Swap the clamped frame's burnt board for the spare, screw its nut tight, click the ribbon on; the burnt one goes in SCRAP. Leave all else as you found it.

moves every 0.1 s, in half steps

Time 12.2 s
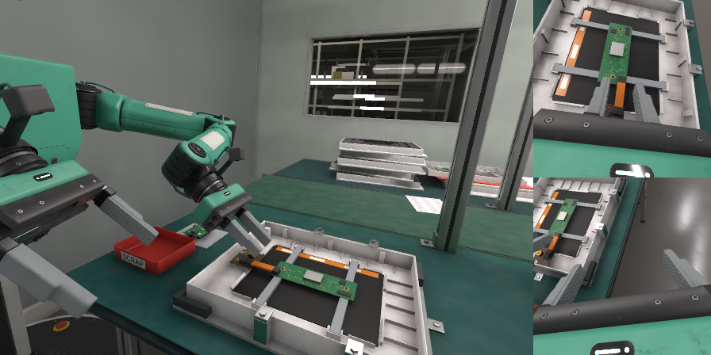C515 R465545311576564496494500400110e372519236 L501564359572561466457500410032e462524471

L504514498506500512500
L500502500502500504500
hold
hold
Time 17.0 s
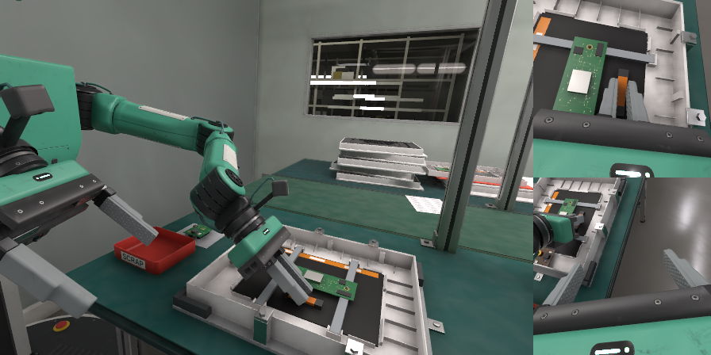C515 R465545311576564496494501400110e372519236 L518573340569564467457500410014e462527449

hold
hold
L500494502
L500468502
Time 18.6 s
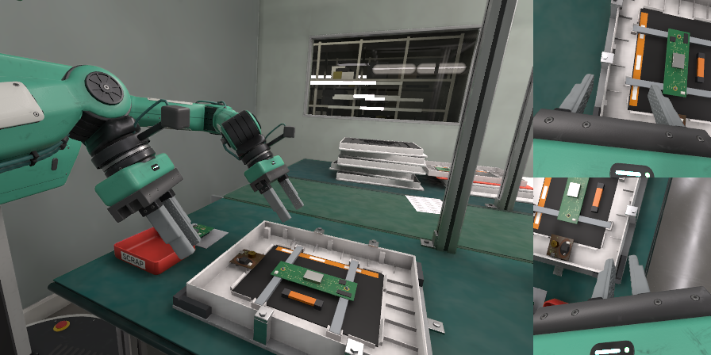C515 R478551333551586497496499400020e405519255 L517557390557578473457500410075e456513493

R547518587501496538500 L495494608504500510500
R545520589501498538500 L495496608506500510500
R545520589501498538500 L497496602506500510500
R547518587501498538500 L498496580504500508500e469490549
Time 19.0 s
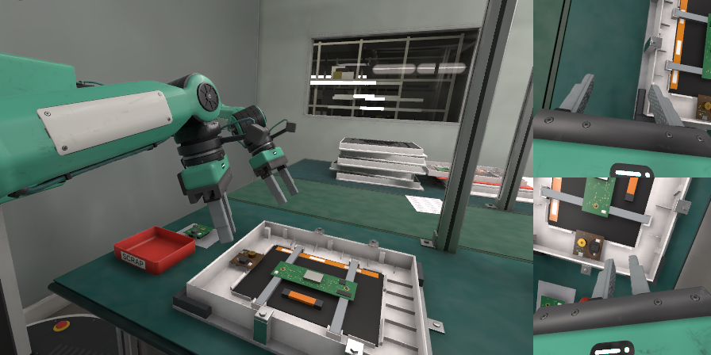C515 R487555350528596499498499400020e425519276 L516556410551582476457500410075e448512509

R545516583501498536500 L496496552502500506500
R538524571501498530500 L497496526
R526534551501498522500
R515542524502500512500 L498498498502500500500
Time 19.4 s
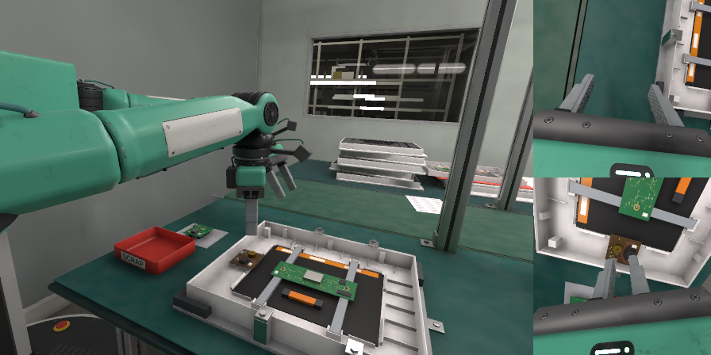C515 R497561368501600499500499400020e435518297 L516556420548584476457499410075e445510514

R504546508
R498532500500500498500
hold
hold
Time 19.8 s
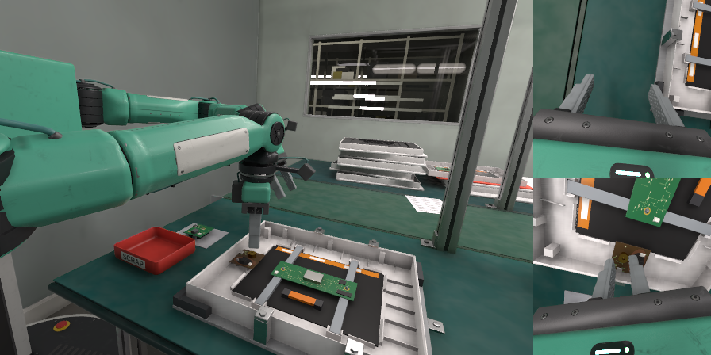C515 R497567369500600500500500400020e436522299 L516556419548585477457500410075e445510514

hold
hold
R500498496 L498498496
R500496494 L498496494
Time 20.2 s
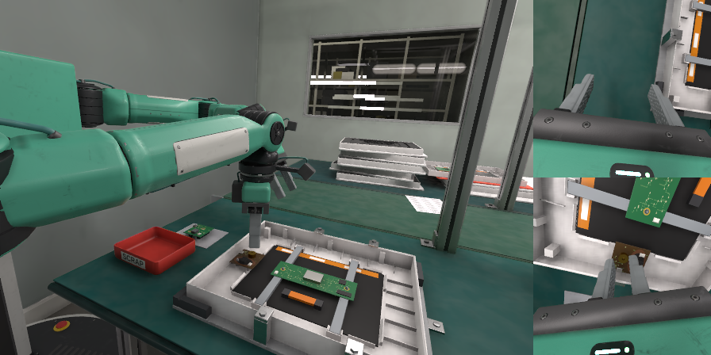C515 R497567369500600500500500400020e436522299 L516556419548585477457500410075e445510514

R498496496
hold
hold
hold
R498514498
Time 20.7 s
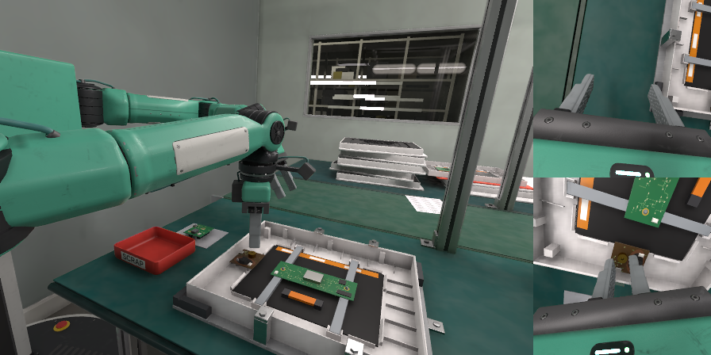C515 R497567368500600500500500400020e436521299 L516556419548585477457500410075e445510513

R498528498
R498530498502502500500
R498522500
R498512500500500500500
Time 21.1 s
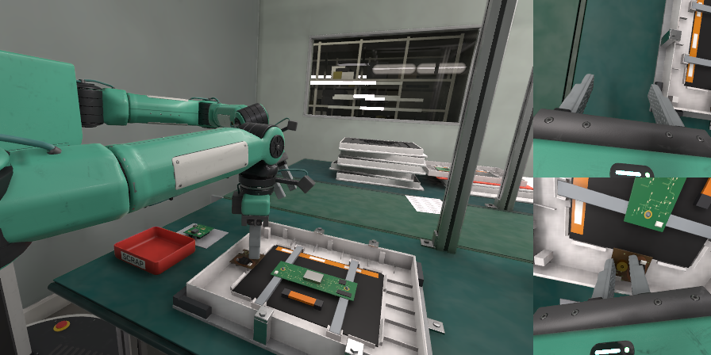C515 R497573368500600500499500400020e435524299 L516556419548585477457500410075e445510513

hold
hold
R498498498500500500480
hold
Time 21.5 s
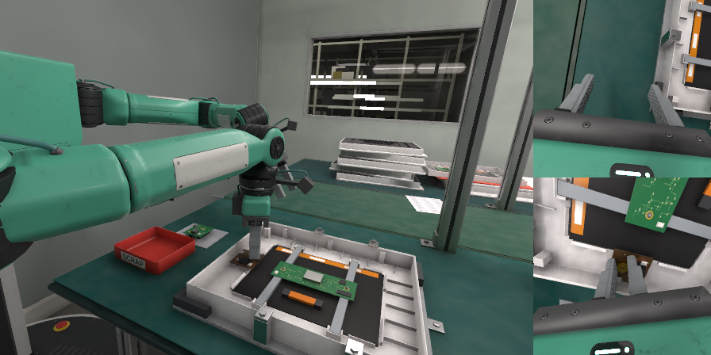C515 R498573368500600500499500400015e435525299 L516556419548585477457500410075e445510513

hold
hold
R498498498500494500500
R498498500500468500500
R496498500502438500500
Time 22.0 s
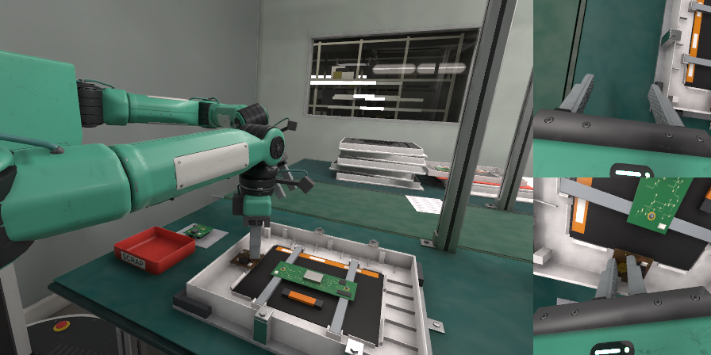C515 R498573369500600500508500400014e435524299 L516556419548585477457500410075e445510513

R496498502502412500500
R496498502500396498500
R494498502500388498500
R494498500500386500500
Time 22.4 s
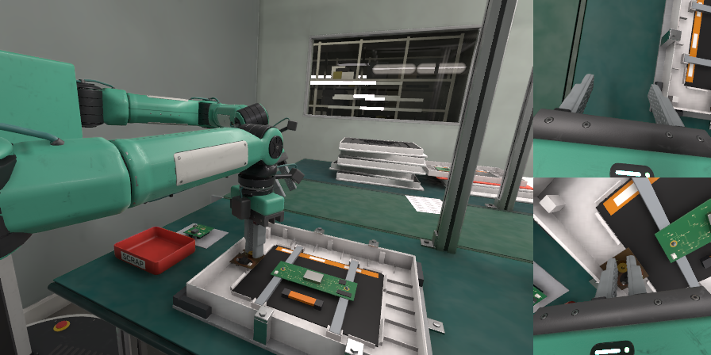C515 R497573369501600500571500430014e436522299 L516556419548585477457500410075e445510513

R494498500500384500500
R494498500500390500500
R494498498500402500500
R494498498500424500510
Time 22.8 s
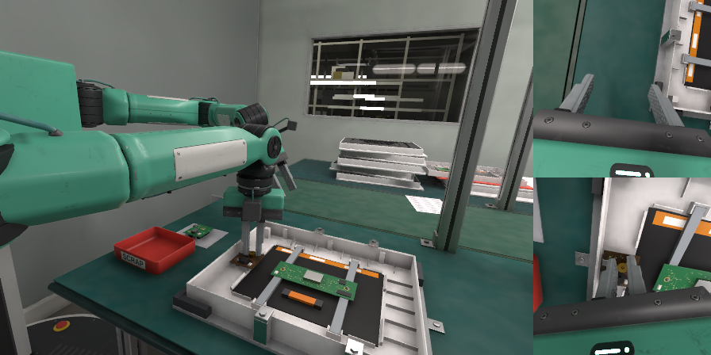C515 R496573370500600500600500493014e436520298 L516556419548585477457500410075e445510513

R496498498500472500503
R498498498500524500500
R500498498500566500500
R502498498500586500500
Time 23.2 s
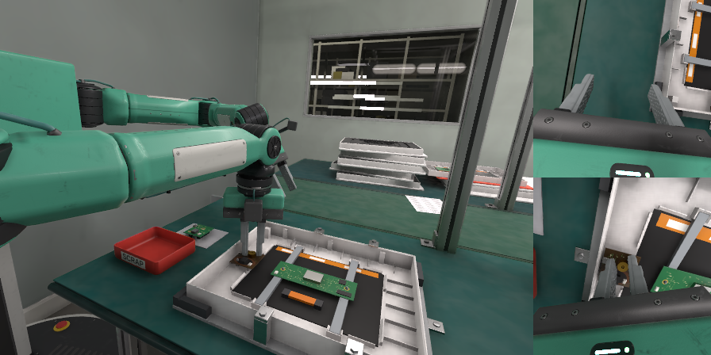C515 R496573369500600500600500493017e436520298 L516556419548585477457500410075e445510513

R502498498500578500500
R500498500500558500500
R504498502500544500500
R506498500500534500500
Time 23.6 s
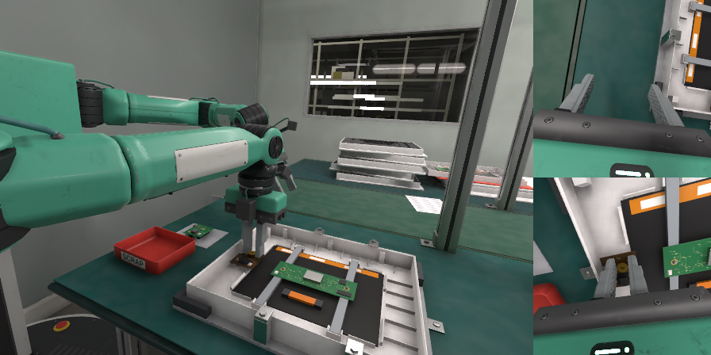C515 R497573370500600500586500449017e436521299 L516556419548585477457500410075e445510513

R494498486500520500500
R483498471
R481498477
R488498496
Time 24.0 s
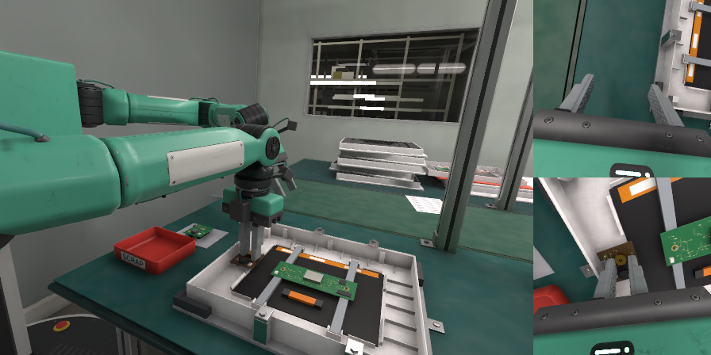C515 R495573367500600500581500441017e434521295 L516556419548585477457500410075e445510513

R503498518
R517498531
R517498523
R508498502
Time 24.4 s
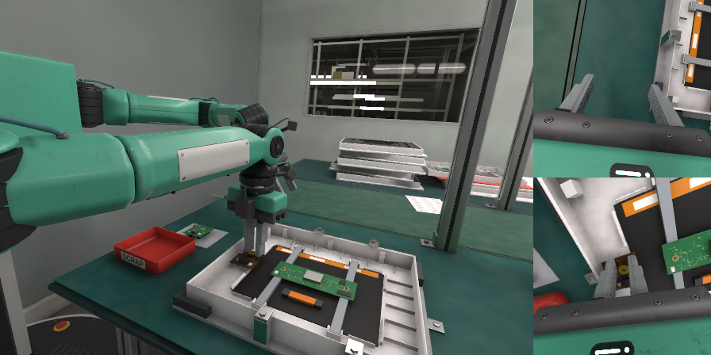C515 R498573371500600500581500441017e436521300 L516556419548585477457500410075e445510513

R493498478
R479498467
R479498475
R486498496
